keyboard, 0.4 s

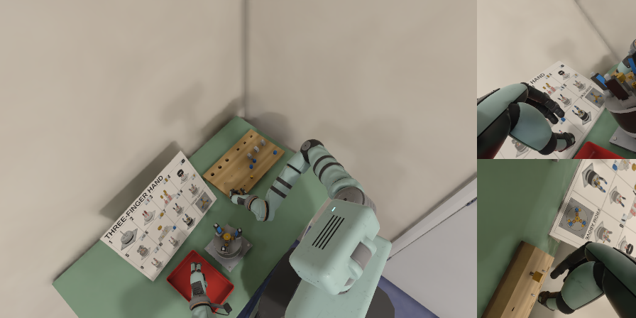R -23 1232 614, -6 51 86, -100 0 -8, 13, tips 13 21 104, 13 57 106, 6 36 62. L -146 1129 254, -4 82 58, 36 55 -75, 24, tips 13 -21 104, 18 -58 105, 4 -58 105. Base. Camera 2086, -1 85 53, 100 1 0

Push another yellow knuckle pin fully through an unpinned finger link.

R> a1 f4 s1 x1 L> x1
